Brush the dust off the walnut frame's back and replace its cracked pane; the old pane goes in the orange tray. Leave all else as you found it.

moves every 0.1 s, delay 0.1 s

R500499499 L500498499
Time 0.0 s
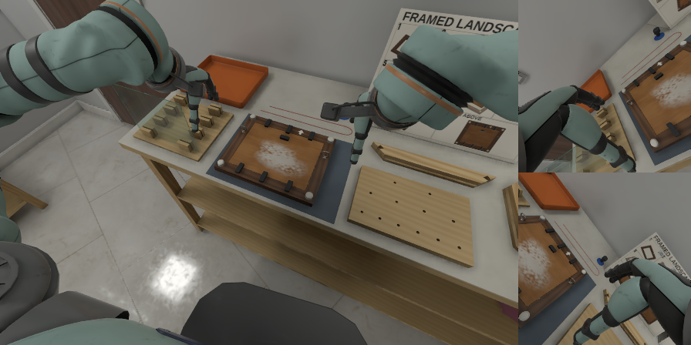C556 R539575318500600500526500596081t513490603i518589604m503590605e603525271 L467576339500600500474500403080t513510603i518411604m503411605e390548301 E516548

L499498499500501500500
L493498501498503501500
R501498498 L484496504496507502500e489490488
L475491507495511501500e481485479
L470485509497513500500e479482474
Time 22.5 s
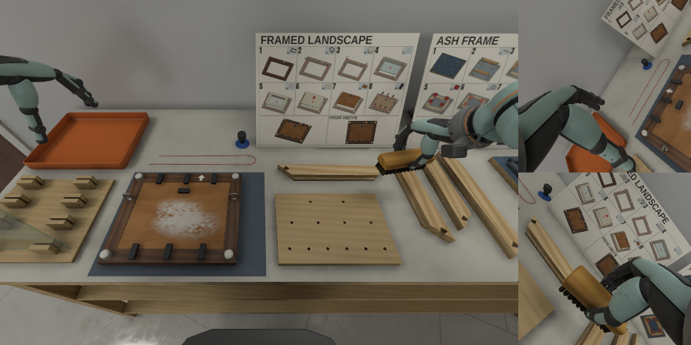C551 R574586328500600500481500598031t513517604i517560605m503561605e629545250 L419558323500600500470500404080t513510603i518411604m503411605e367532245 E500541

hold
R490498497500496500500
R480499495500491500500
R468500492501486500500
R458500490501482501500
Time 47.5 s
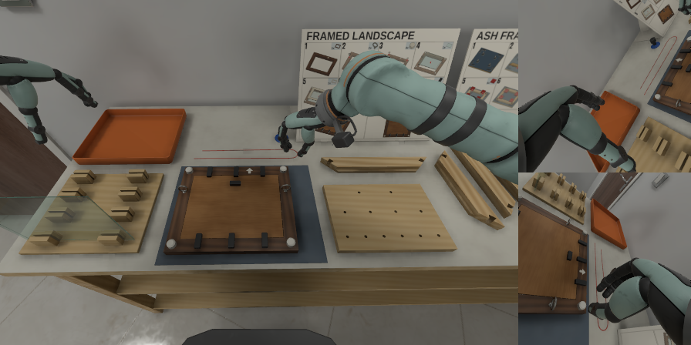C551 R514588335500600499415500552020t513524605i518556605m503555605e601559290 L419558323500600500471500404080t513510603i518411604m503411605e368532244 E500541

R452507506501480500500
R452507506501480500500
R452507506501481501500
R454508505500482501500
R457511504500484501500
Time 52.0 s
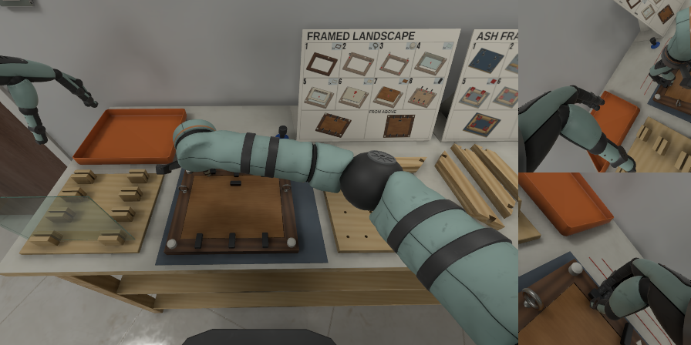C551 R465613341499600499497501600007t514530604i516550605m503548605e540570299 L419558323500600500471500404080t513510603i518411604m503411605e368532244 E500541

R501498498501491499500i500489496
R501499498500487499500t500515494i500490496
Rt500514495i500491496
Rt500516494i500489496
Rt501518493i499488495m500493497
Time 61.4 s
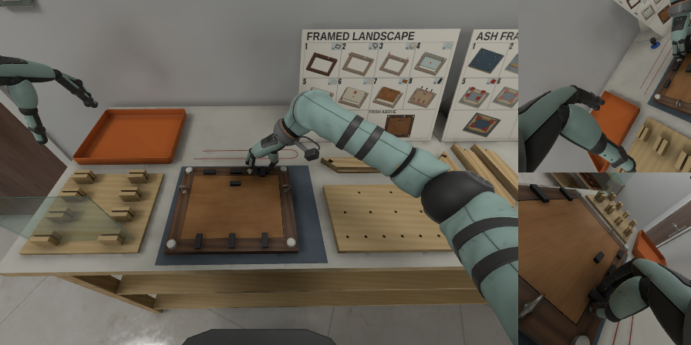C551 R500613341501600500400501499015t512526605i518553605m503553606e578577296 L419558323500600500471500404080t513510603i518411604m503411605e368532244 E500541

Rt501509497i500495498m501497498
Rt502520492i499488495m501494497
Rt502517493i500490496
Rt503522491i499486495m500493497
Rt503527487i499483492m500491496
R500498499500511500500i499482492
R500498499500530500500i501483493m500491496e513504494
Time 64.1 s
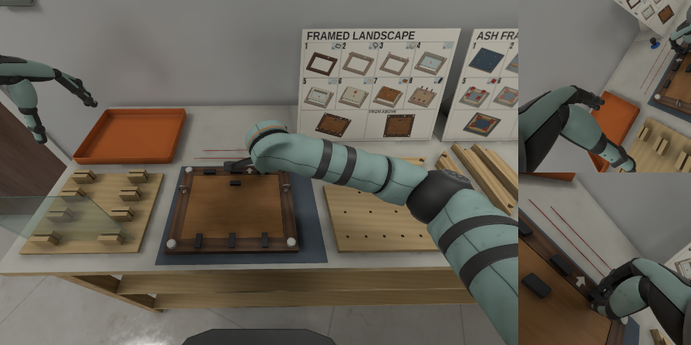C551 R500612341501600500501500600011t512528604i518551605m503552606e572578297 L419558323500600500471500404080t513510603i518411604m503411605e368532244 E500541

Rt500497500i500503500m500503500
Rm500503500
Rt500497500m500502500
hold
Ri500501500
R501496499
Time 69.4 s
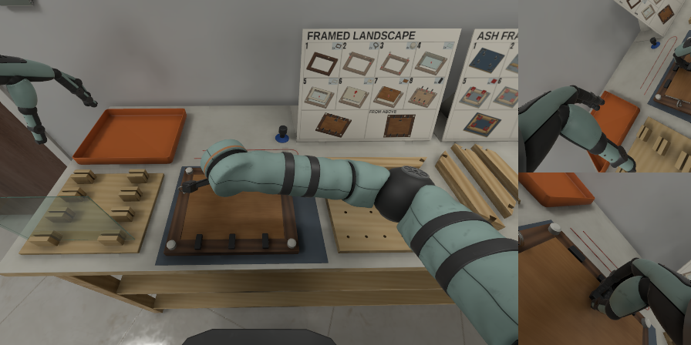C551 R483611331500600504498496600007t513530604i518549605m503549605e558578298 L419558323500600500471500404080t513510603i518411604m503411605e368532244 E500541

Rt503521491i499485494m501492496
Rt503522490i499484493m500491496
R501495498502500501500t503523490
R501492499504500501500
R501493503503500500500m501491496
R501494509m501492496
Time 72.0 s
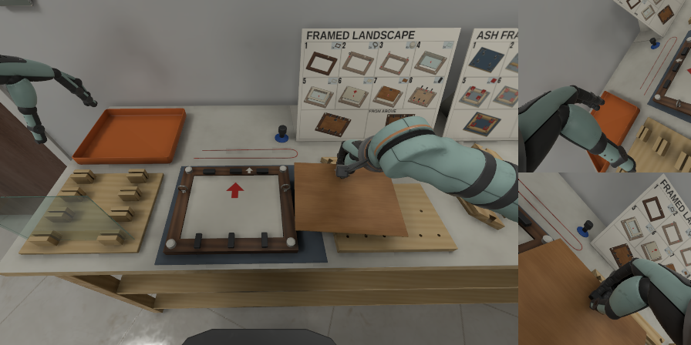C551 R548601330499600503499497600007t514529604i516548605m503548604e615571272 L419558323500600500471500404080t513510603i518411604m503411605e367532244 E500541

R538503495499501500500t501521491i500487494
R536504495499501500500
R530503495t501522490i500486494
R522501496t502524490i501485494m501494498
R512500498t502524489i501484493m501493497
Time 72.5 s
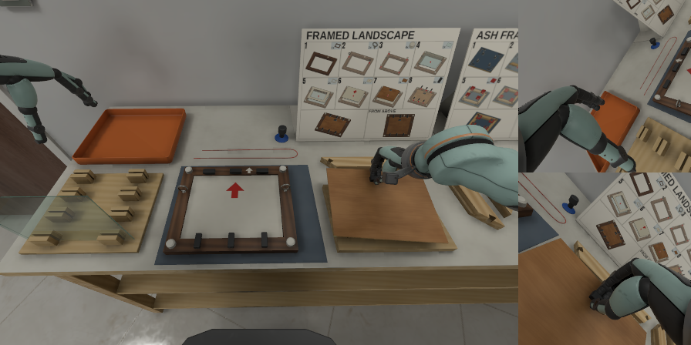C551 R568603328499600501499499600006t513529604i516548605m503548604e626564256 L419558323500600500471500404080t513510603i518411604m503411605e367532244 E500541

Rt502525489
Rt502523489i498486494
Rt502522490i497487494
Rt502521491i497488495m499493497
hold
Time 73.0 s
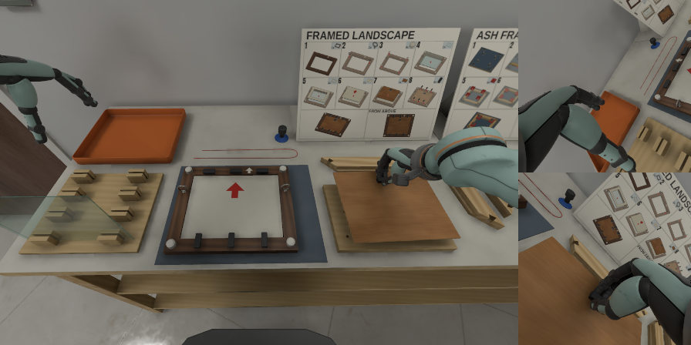C551 R571604328500600501499499600007t513529604i518548605m504549605e627563254 L419558323500600500471500404080t513510603i518411604m503411605e367532244 E500541

hold
R499498499
hold
hold
hold
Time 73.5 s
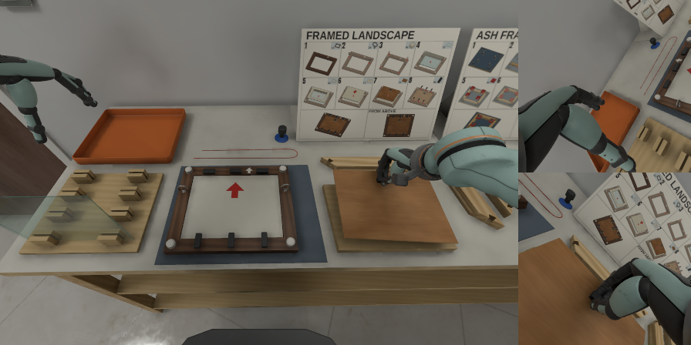C551 R571604328500600501499499600007t513529604i516548605m503548605e627563254 L419558323500600500471500404080t513510603i518411604m503411605e367532244 E500541

R500504499498499501500t502520492m501495498
R500511500496499501500
R500515501495499501500t501520492
R500515501495499502500
R500513500
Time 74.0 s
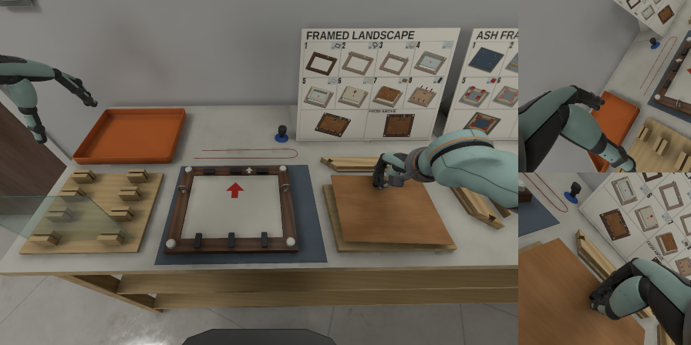C551 R570609328498600495498505600007t513529604i516548605m503548605e626565255 L419558323500600500471500404080t513510603i518411604m503411605e367532245 E500541

R500509499
R500504498
hold
hold
hold
Rt501511497i501493498m500497499
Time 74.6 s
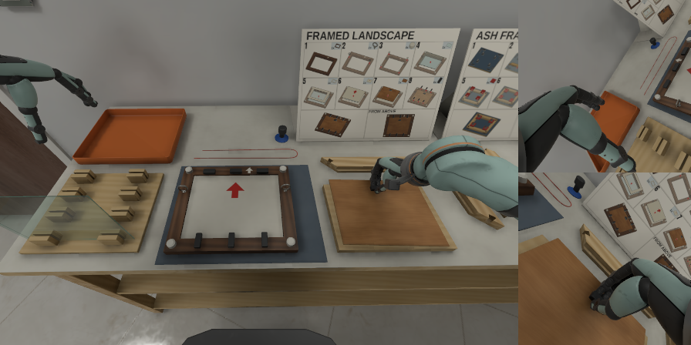C551 R570613328497600494497506600007t513529604i516548605m503548605e626568255 L419558323500600500471500404080t513510603i518411604m503411605e368532245 E500541

R500500498t500501500i500500501m500500501
Rt500499500i500501500m500501500
R500500497t500499500i499502500m500502500
R500494497t500498499i499503499m500503499
R500484498t500498500i499503500m500503500
R500472499t500498500
R500464500i501502500m500502500
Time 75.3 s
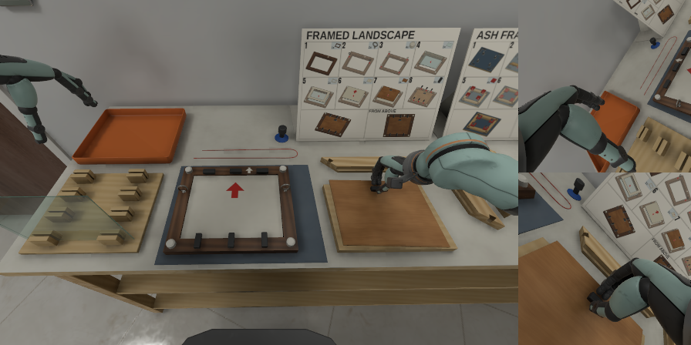C551 R570610328497600494497506600013t513526604i516552605m503552605e626566255 L419558323500600500471500404080t513510603i518411604m503411605e367532244 E500541

R501458500500499500500
R502453499501497500500i502501500m500501500
R505454499503493499500e502480497
R507458498504489498500
R507468497503490499500
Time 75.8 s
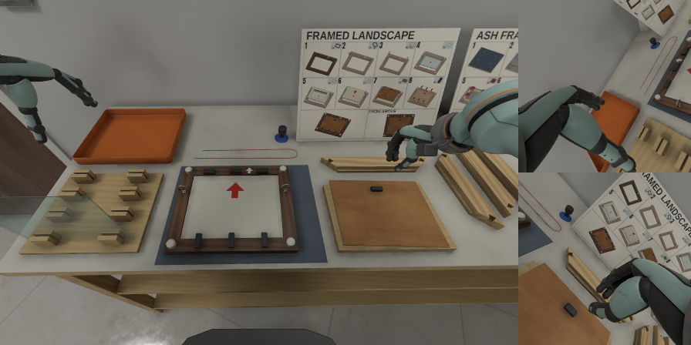C551 R571588328498600496492504600016t513525604i517553605m503553605e628554255 L419558323500600500471500404080t513510603i518411604m503411605e367532244 E500541

R505479498502492499500
R503489499
hold
hold
hold
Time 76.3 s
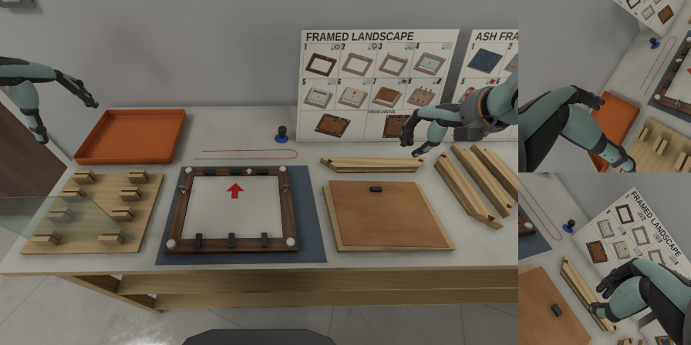C551 R574578328500600499480501598016t513525604i518553605m503554605e629549253 L419558323500600500471500404080t513510603i518411604m503411605e367533245 E500541

R500498499
B499493500
B498482501
B497469501
B495458501
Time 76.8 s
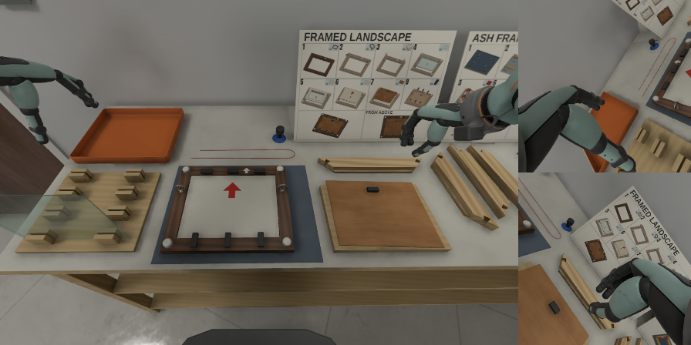C551 R574578328501600499480501598016t513525604i518553605m503554605e630549252 L420559323501600500471500404080t513510603i518411604m503411605e368532245 E500541

B494449502
B494443502
B494439502
B494439502
B494442502
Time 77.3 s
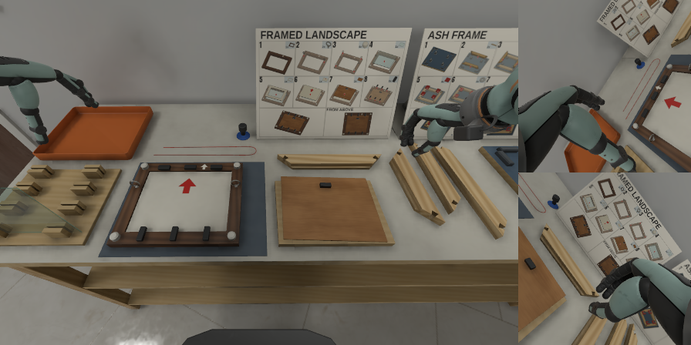C551 R573578328500600499480501598016t513525604i518553605m503554605e625549253 L419558323500600500471500404080t513510603i518411604m503411605e364533245 E500541

B494447502
B495454502
B496465501
B497477501
B499490501
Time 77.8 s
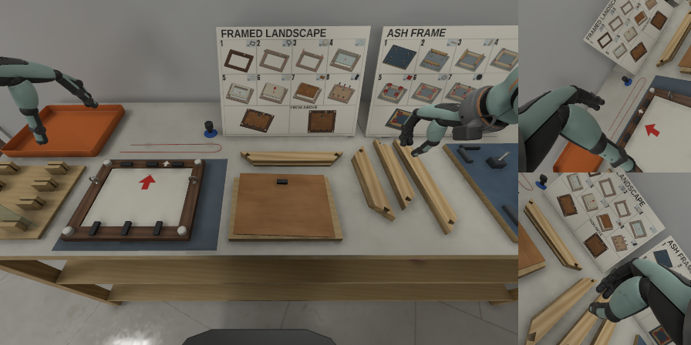C551 R573579328500600499480501598016t513525604i518553605m503554605e625549253 L418558323500600500471500404080t513510603i518411604m503411605e364532245 E500541

hold
hold
hold
hold
hold
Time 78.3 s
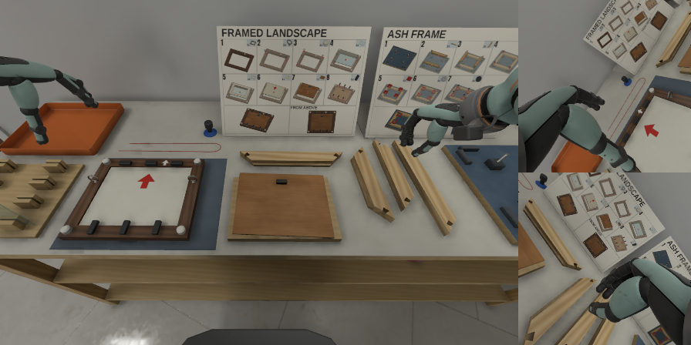C551 R574578328500600499480501598016t513525604i518553605m503554605e630549253 L419558323501600500471500404080t513510603i518411604m503411605e368532245 E500541

hold
hold
hold
L503502506t500495501i500505501m500505500
L510506514500499500500t500490501i500510501m500511500
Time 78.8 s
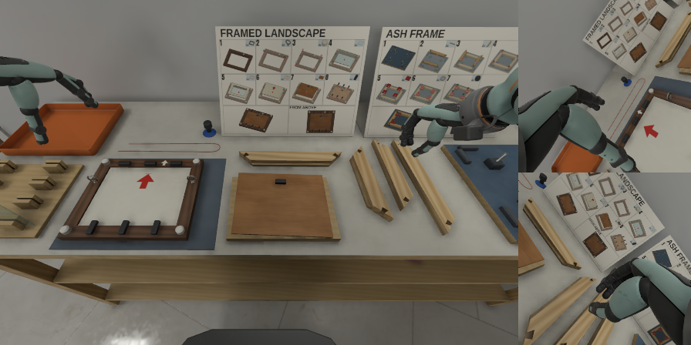C551 R574578328500600499480501598016t513525604i518553605m503554605e629549253 L419558324500600500471500404080t513510603i518411604m503411605e368533245 E500541

L517512524500498500500t500489501i500513501m500512500
L522517533501497500500t500488500i500511500m500512500
L526520541501497500500t500489500i500511500m500512500
L529522544501497500500t500498500i500500499m500501500
L530523545501496500500t500494500i500504500m500502500
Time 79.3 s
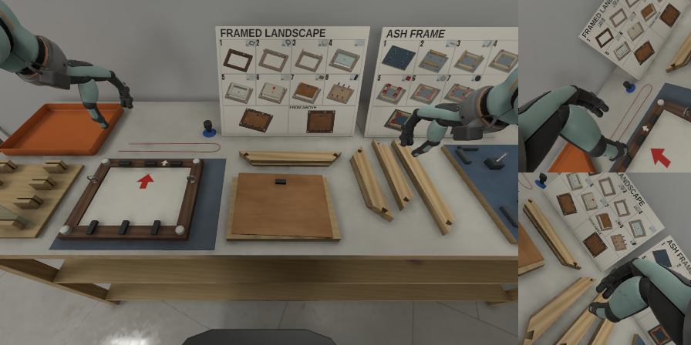C551 R574578328500600499480501598016t513525604i518553605m503554605e629549253 L428566339500600499474499403054t513494605i518428606m503427605e373545265 E500541

L530523545501496500500t500496500m500504500
L530523544502497500500t500497500i500503500m500503500
L530523545502497500500i500501500
L529523545502496500500t500498500i500502500m500501500
L527524544502496500500t500493499i500505499m500503499
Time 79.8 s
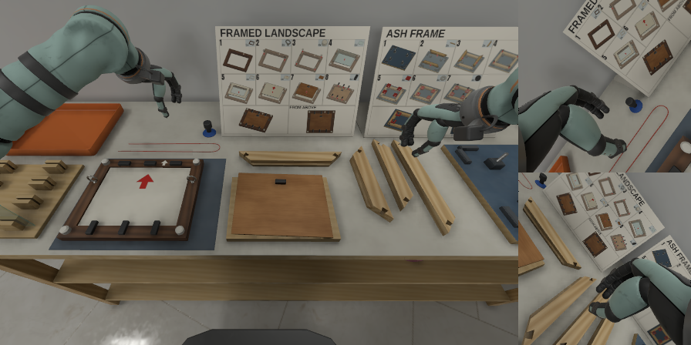C551 R574578328500600499480501598016t513525604i518553605m503554605e629549252 L445580364500600499480499402046t513490605i518431605m503431605e393556288 E500541

L522527539502497500500t500499500i500501500m500501500
L516530532i500499500
L508532525502499500500
L502532519
L499527513
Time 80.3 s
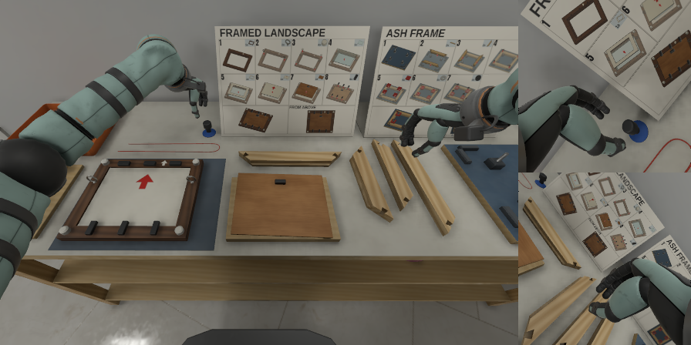C551 R573578328500600499480501598016t513525604i518553605m503554605e628548252 L456597385500600499485499401043t513488605i518433605m504432605e413562298 E500541

L498520508
L498510504
hold
hold
hold
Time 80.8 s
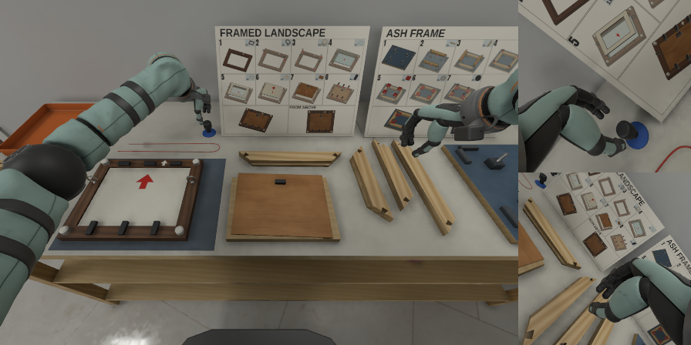C551 R573578328500600499480501598016t513525604i518553605m503554605e629548252 L456605389500600500485500401043t513488605i518433605m504432605e419566299 E500541

hold
hold
L498499499
hold
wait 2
L502497496
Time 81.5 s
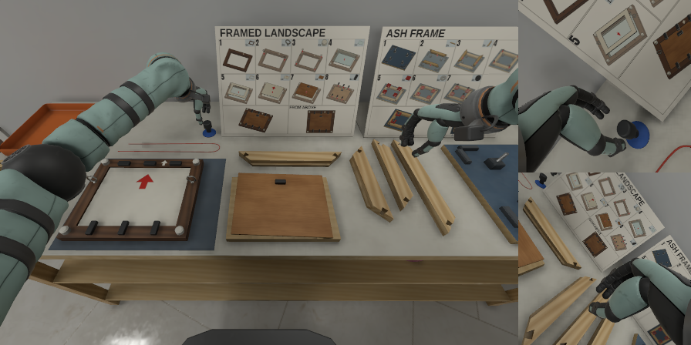C551 R573578328500600499480501598016t513525604i518553605m503554605e629548252 L455605389500600500485500401043t513488605i518433605m504432605e418566299 E500541

L504496494
hold
hold
hold
L500505499t500494500i500505500m500506500
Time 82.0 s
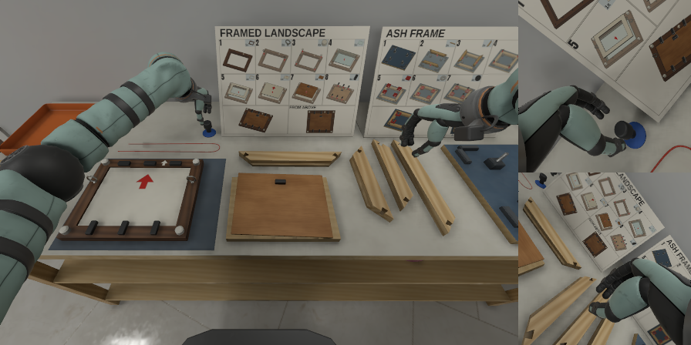C551 R573578328500600499480501598016t513525604i518553605m503554605e629549252 L456605388500600500485501401043t513488605i518433605m504432605e418566299 E500541

L500511499t500489500i500511500m500511500
L499516498499499500500t500488500i500512500m500512500
L499518498t500488500i500512500m500512500
L500517499500500500500t500491500i500508500
L500514499t501497498i500502499m500499499
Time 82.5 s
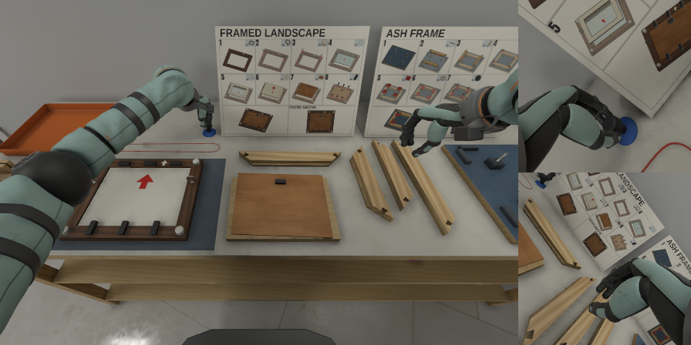C551 R573578328500600499480501598016t513525604i518553605m503554605e629549252 L456612388500600499486500401019t512478605i518444606m504446606e419569299 E500541

L499510498t502492497i500504498m500498499
Lt502489496i499506497m500500498
Lm500501499
Lt500492498i500506498m500503499
Lt500494499
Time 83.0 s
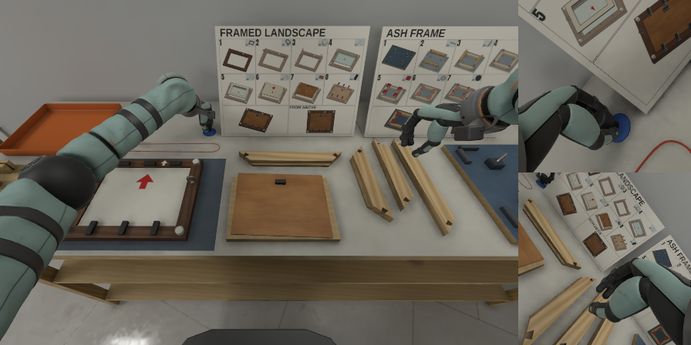C551 R573578328500600499480501598016t513525604i518553605m503554605e629549252 L457616388500600499486499401012t513472603i517447604m503446604e420571298 E500541

Lm500502500
Li499507498
Lt501494498m500501500
Lt501493498
L499497499i500507498m500501500
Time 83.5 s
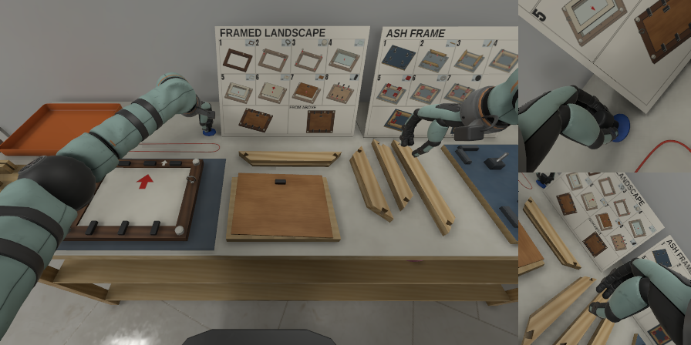C551 R573578328500600499480501598016t513525604i518553605m503554605e629548252 L457616388500600499486500401009t512471603i517448604m504449604e420571298 E500541

L499490499
L500481498
L499472498i500508498
L499467497
L500461492
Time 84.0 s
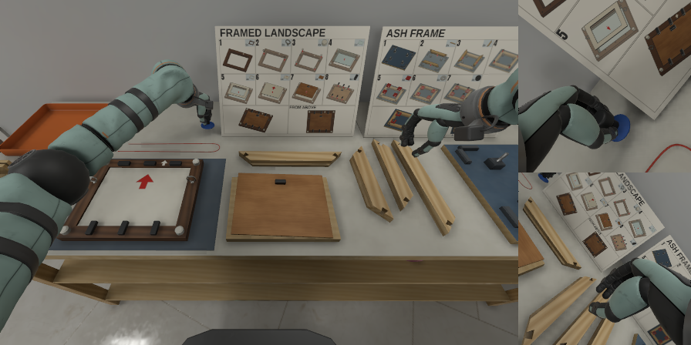C551 R573578328500600499480501598016t513525604i518553605m503554605e629548252 L456607388500600500486500401008t512470603i518448605m504450604e419568299 E500541

L499458486
L495460477
L490465469499501500500e471487491
L482479462499503500500
L476493458499503500500
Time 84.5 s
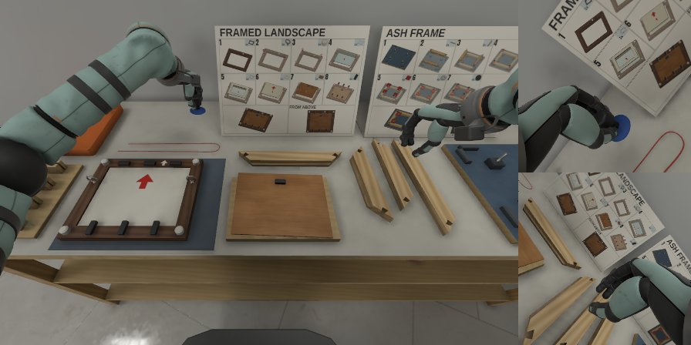C551 R573578328500600499480501598016t513525604i518553605m503554605e628548252 L454587377500600500484500401008t512471603i518449605m504450604e408560296 E500541

L472501457499503500500
L472504457499504499500t502493498m500501500
L472504456499504499500
L472504456498504500500
L472504457498504500500
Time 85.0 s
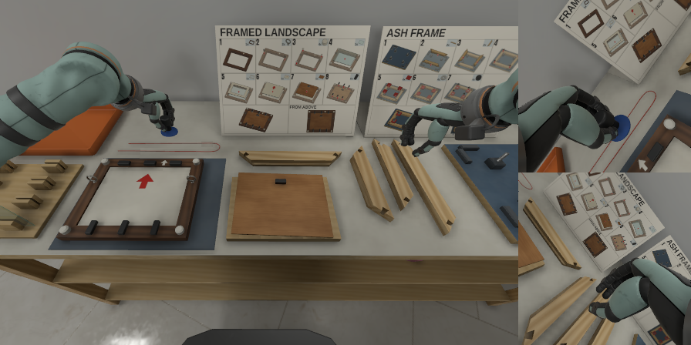C551 R574578328500600499480501598016t513525604i518553605m503554605e629548252 L439589354500600501478501402008t512470603i518449605m504451604e385561280 E500541

L472505457499503500500
L473507457499503500500
L474510460499503500500
L480519469498503500500
L487527479
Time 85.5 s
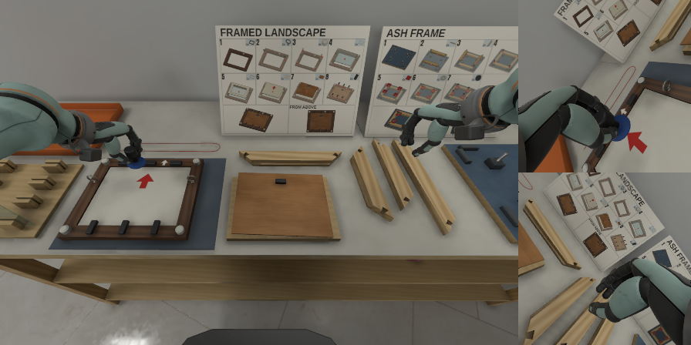C551 R574578328500600499480501598016t513525604i518553605m503554605e629549252 L426592334500600501473501404008t512470603i518449605m504451604e369554257 E500541

L493527489
L497521496
L500511499
L500502499t503493498i499508498
hold
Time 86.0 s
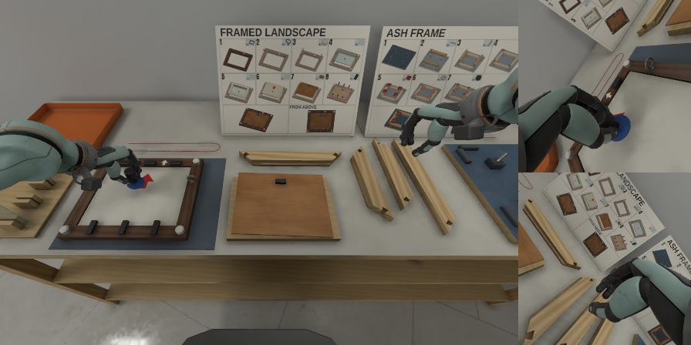C551 R574578328500600499480501598016t513525604i518553605m503554605e629549252 L423604328500600499471499404008t512470603i518449605m504451604e367556250 E500541

hold
hold
L500498499
hold
L501498499
hold
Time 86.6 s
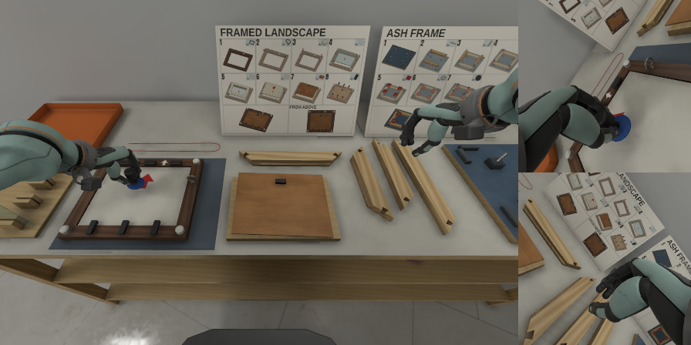C551 R574578328500600499480501598016t513525604i518553605m503554605e629549252 L423604328500600499471499404008t514471603i518449605m504451604e367556250 E500541

hold
hold
L500505499501501500500
L500511499
L499513499
L499513499501501499500
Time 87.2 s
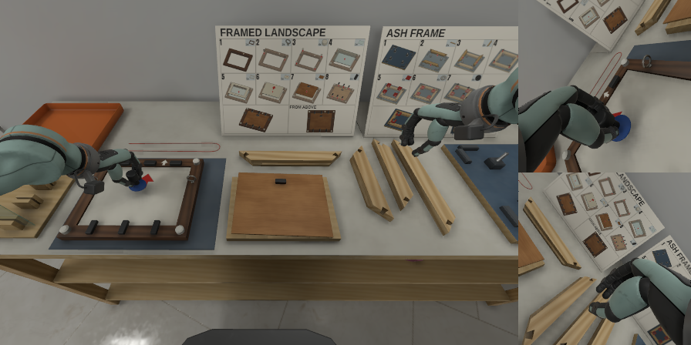C551 R574578328500600499480501598016t513525604i518553605m503554605e629549253 L423606328500600500471500404008t514471603i518449605m504451604e367558250 E500541

L499512499
L500508499
L501504499
L500502498
L500500497
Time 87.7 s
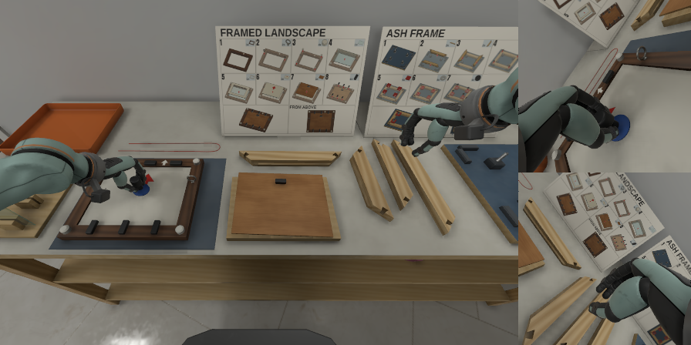C551 R574578328500600499480501598016t513525604i518553605m503554605e629549253 L423612328501600501470501405007t514471603i518450605m504451604e367561250 E500541

L500498496
L500495495504500500500
L500491494509500500500
L500488493512500501500
L500487493513500500500
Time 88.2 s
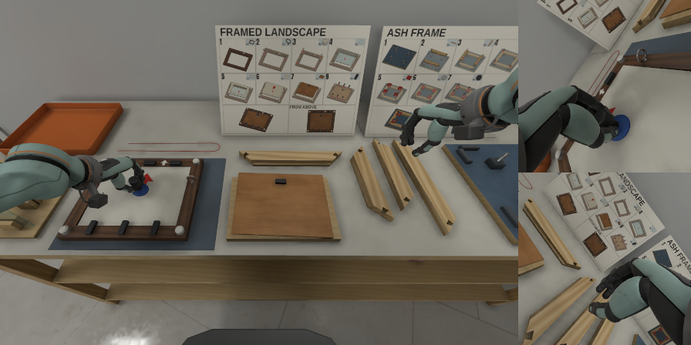C551 R574578328500600499480501598016t513525604i518553605m503554605e629548252 L423610327501600507470507405007t514470603i518449605m504451604e366559246 E500541

L500491494508500500500t501494498i499509497m500501500
L500496497503500500500
hold
hold
L500498504
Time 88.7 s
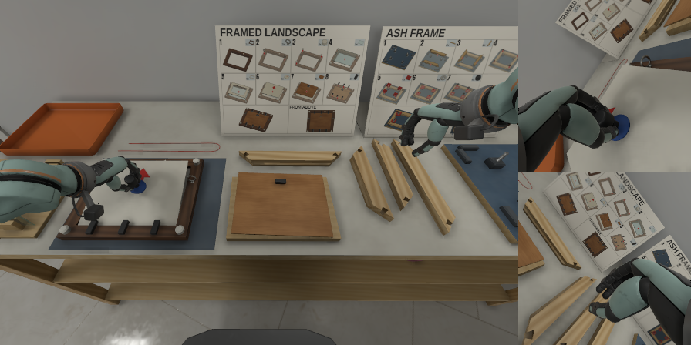C551 R574578328500600499480501598016t513525604i518553605m503554605e629549252 L423607326500598519470519407007t513470603i517449605m504452604e365558242 E500541

L500497510
L500492513497500500500
L501485512493500500500t501492498
L507477509492500500500
L516474506492500500500
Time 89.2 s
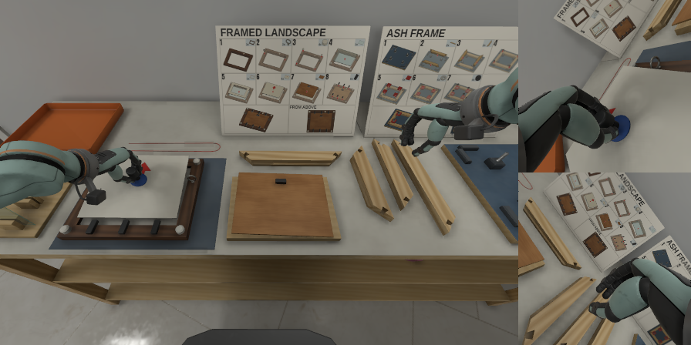C551 R574578328500600499480501598016t513525604i518553605m503554605e629549253 L423605331501599514470513406007t513471603i517449605m504452604e366558248 E500541

L532481502495500500500
L547491499
L553496498
L554497496500500500500
L553499491
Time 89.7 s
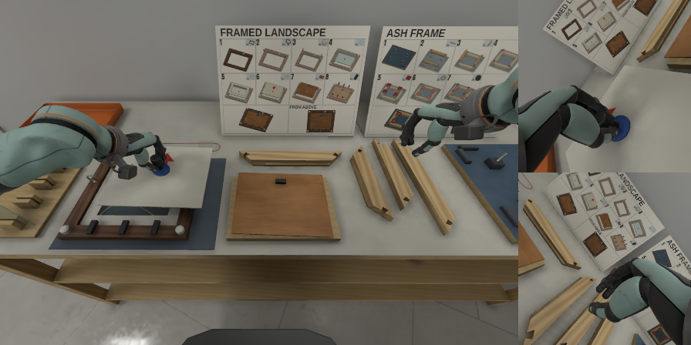C551 R574578328500600499480501598016t513525604i518553605m503554605e629549253 L442598333500600506470506405007t513471604i517449605m504452604e374562265 E500541

L552501485499501500500
L551502482
L551503481499501499500
L550503481498501499500
L550503481498501500500
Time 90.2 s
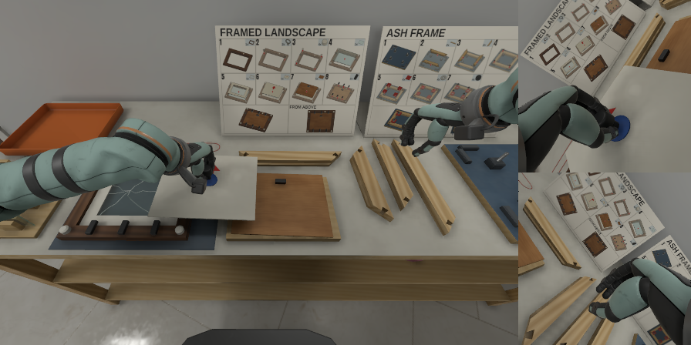C551 R574578328500600499480501598016t513525604i518553605m503554605e629548252 L471599325500600505469505405007t513470604i517449605m504452604e391569284 E500541

L550503481498501500500
L550502480e548507521
L548502480499501499500
L544502482499502499500t501492498i500509497m500501500
L534502486
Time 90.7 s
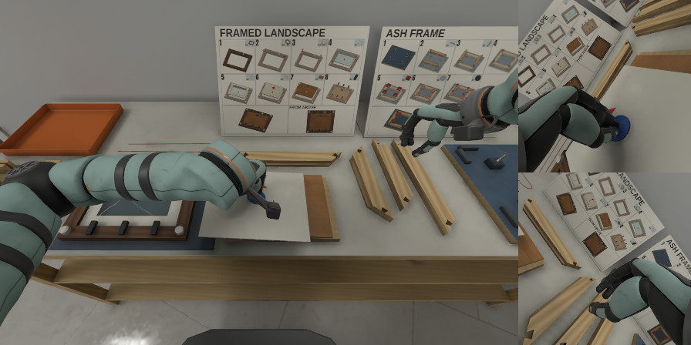C551 R573578328500600499480501598016t513525604i518553605m503554605e628549252 L498602315500600502468502405007t513470604i517449605m504452604e417572297 E500541

L523500490499501500500
L511499495
L502499498500500499500
hold
hold
